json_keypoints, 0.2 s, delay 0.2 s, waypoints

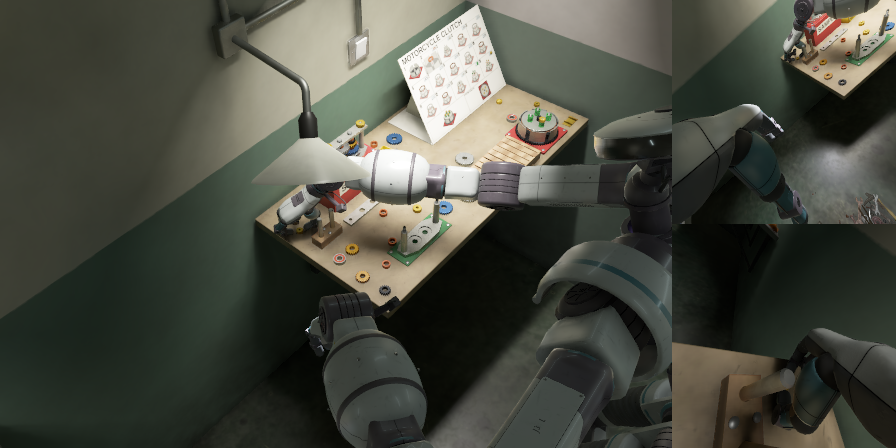R 945 116 2, 16 -14 -98, 54 84 -3, 15, tips 24 33 133, 26 82 135, 9 55 92. L 443 450 234, -25 4 -97, -95 17 25, 119, tips 22 14 152, 30 -130 154, 6 -130 154. Base. Camera -94 939 1428, 50 -47 -73, -73 -68 -6
{"right": {"points": [926.5, 132.7, 119.4, 935.7, 101.6, 2.5, 954.7, 131.2, 1.4], "thumb": [23.8, 32.9, 133.1], "index": [25.7, 82.5, 135.0], "middle": [8.9, 54.5, 92.3]}, "left": {"points": [472.2, 444.4, 350.4, 376.4, 461.8, 251.6, 508.8, 437.8, 216.8], "thumb": [21.5, 13.6, 151.9], "index": [29.9, -129.7, 153.6], "middle": [5.8, -130.2, 154.5]}, "base": [0.0, 0.0, 0.000]}

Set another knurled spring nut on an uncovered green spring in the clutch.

{"right": {"points": [925.6, 132.9, 118.7, 937.3, 103.6, 2.0, 953.2, 128.6, 1.1], "thumb": [23.8, 36.9, 133.1], "index": [25.7, 77.4, 134.9], "middle": [8.9, 54.5, 92.4]}, "left": {"points": [473.3, 444.8, 350.2, 376.7, 461.7, 252.3, 508.8, 437.7, 216.3]}, "base": [0.1, -0.1, 0.001]}
